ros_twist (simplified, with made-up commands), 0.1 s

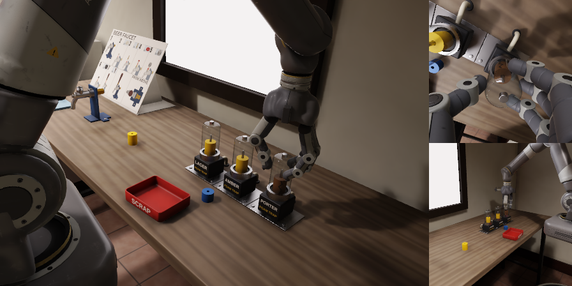R 572 -2 133, 0 0 -100, 53 -85 0, 46, tips 0 -32 176, 30 19 176, 0 38 179, -30 20 176. Camera 44 -416 485, 57 70 -43, 80 -60 6

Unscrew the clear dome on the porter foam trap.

twist: {linear: {x: 0.001, y: -0.004, z: -0.002}, angular: {x: -0.01, y: 0.00, z: 1.94}}
gripper: {position: 0.044}
thumb: {thumb_x: 0.000, thumb_y: 0.000, thumb_z: 0.000}
index: {index_x: 0.000, index_y: 0.000, index_z: 0.000}
middle: {middle_x: 0.000, middle_y: 0.000, middle_z: 0.000}
ring: {ring_x: 0.000, ring_y: 0.000, ring_z: 0.000}
